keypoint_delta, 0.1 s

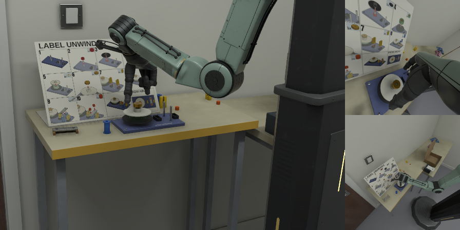R -101 409 1485, 0 100 0, 47 0 88, 76, tips 20 -10 148, 20 117 150, 8 53 90, -13 48 80. Base. Camera 1372, 1 31 95, 100 -4 0

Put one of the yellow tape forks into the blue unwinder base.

R517498522511500512494499491t499510501i499490501m500500500r500500500 B500500500
